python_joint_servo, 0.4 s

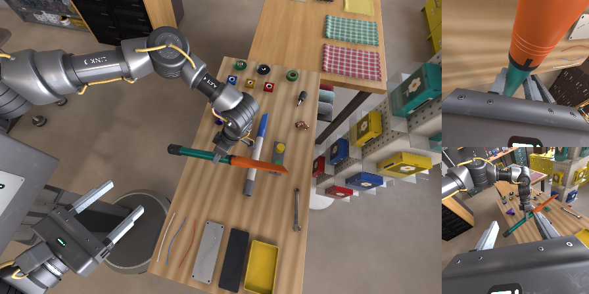R joints 79 12 -60 133 -64 -35 -55, 407 118 1298, 30 88 -38, 93 -35 -7, 75. L joints 86 40 -115 66 -71 31 -77, 519 373 968, -28 -30 -91, -16 -92 35, 34. Torso joints 880. Camera 624 105 1697, -13 39 -91, 97 26 -2
right.servo_j([1.380, 0.213, -1.045, 2.321, -1.120, -0.605, -0.952])
right.gripper.move(0.075)
left.servo_j([1.501, 0.694, -2.000, 1.143, -1.240, 0.550, -1.338])
left.gripper.move(0.034)
torso.move(0.880)

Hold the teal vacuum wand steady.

right.servo_j([1.245, 0.109, -1.201, 2.201, -1.140, -0.778, -0.956])
left.servo_j([1.410, 0.846, -1.797, 1.334, -1.144, 0.492, -1.007])
left.gripper.move(0.000)
